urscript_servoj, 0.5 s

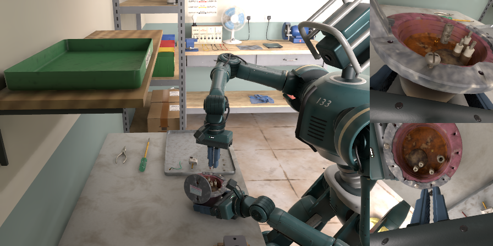R joints 104 19 -104 100 -78 78 16, 424 -28 132, 0 1 -100, 88 -48 0, 7. L joints 2 25 -34 116 -154 28 -3, 451 27 22, 70 -65 -29, -68 -74 1, 97. Torso joints 351. Base. Camera 568 956 703, -4 -92 -39, -100 5 -1
servoj([1.8191, 0.3393, -1.8185, 1.7414, -1.3626, 1.3642, 0.2814]) # right
rq_move(238) # right
servoj([0.0277, 0.4413, -0.5956, 2.0187, -2.6903, 0.4925, -0.0589]) # left
rq_move(30) # left
set_torso([0.351])
set_base([0.000, 0.000, 0.0000])

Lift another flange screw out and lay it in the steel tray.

servoj([1.8230, 0.4174, -1.8115, 1.8053, -1.3805, 1.3386, 0.2545]) # right
rq_move(254) # right
servoj([0.0266, 0.4402, -0.5953, 2.0199, -2.6901, 0.4893, -0.0586]) # left
rq_move(52) # left
